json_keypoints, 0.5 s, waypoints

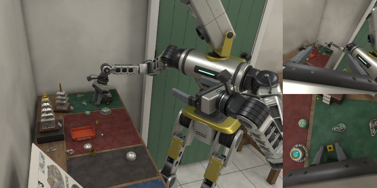R 214 -616 20, 33 -6 -94, -17 -98 0, 34. L 420 88 441, -25 -97 -7, -96 24 12, 110. Base. Camera 1032 393 750, -69 -56 -46, -65 76 6
{"right": {"points": [174.3, -609.0, 132.5, 218.9, -589.9, 19.5, 209.6, -643.1, 19.7]}, "left": {"points": [449.3, 204.2, 449.6, 357.0, 103.6, 449.0, 482.4, 72.8, 433.6]}, "base": [0.0, 0.0, 0.000]}

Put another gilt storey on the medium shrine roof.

{"right": {"points": [174.1, -609.1, 128.5, 216.6, -601.9, 15.5, 211.8, -630.5, 15.7]}, "base": [-0.2, 0.0, 0.000]}
